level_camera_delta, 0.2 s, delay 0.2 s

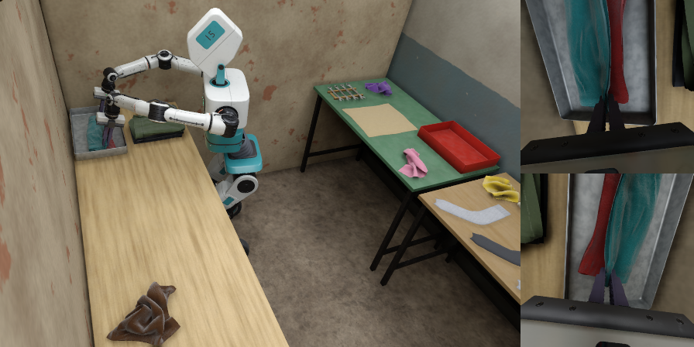R -741 1286 1846, -27 95 -11, -88 -30 -38, 10. L -655 1286 1613, -27 96 -11, 88 29 38, 7. Base. Camera 2134, 7 66 75, 99 -11 0

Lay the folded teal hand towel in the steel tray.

R501501501500500498515 L502501501500500499511 B500500500
